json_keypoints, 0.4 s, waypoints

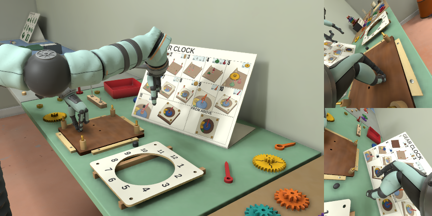R 609 -315 152, 0 0 -100, 61 79 0, 30, tips 13 9 105, 13 67 105, 5 36 63. L 431 -113 26, 0 0 -100, -46 89 0, 1, tips 12 -26 105, 14 -43 105, 5 -37 57. Base. Camera 132 -1080 461, 51 78 -36, 83 -55 -2
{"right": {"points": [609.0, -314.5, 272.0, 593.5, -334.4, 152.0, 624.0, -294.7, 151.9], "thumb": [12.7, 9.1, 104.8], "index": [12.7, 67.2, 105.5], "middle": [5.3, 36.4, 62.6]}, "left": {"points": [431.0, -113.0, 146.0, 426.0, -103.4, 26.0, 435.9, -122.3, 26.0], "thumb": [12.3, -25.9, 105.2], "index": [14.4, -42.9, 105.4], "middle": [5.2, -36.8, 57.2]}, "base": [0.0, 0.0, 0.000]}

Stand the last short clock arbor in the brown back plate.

{"right": {"points": [609.2, -254.8, 260.9, 599.2, -267.5, 141.0, 618.6, -242.3, 140.9], "thumb": [12.8, 20.2, 104.3], "index": [12.7, 55.4, 105.0], "middle": [5.6, 37.2, 63.5]}, "left": {"points": [432.2, -108.4, 165.4, 423.1, -94.4, 45.6, 437.5, -121.9, 45.3], "thumb": [12.3, -22.5, 104.1], "index": [12.9, -55.9, 105.1], "middle": [5.2, -36.8, 60.7]}, "base": [-0.3, -0.1, 0.001]}
